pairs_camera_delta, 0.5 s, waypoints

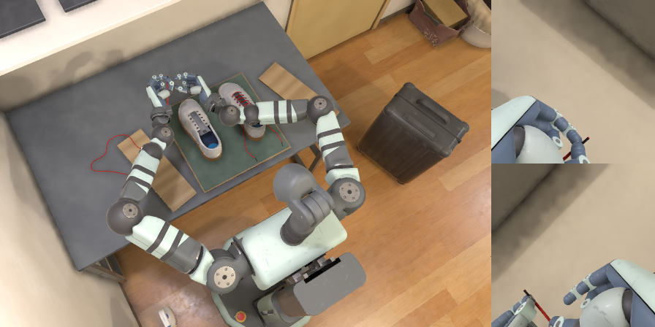R -222 -261 1360, -98 -6 -18, -1 -94 35, 9, tips 13 24 105, 13 54 105, 5 37 63, -8 34 56. L -247 -274 1330, 50 -80 34, 86 49 -12, 0, tips 14 -32 91, 16 -42 92, 5 -37 56, -8 -36 50. Base. Camera 2260, 6 -35 -94

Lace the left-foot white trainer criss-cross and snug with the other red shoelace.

R: position x=-27 y=+7 z=-1 grip=+1 thumb thumb_x=+0 thumb_y=-1 thumb_z=+0 index index_x=+0 index_y=+0 index_z=+0 middle middle_x=-1 middle_y=+0 middle_z=+0 ring ring_x=+0 ring_y=-1 ring_z=-1 | L: position x=+0 y=+0 z=+0 grip=+1 thumb thumb_x=+1 thumb_y=-4 thumb_z=-2 index index_x=+1 index_y=+4 index_z=-3 middle middle_x=+0 middle_y=+0 middle_z=+0 ring ring_x=+0 ring_y=+0 ring_z=+0
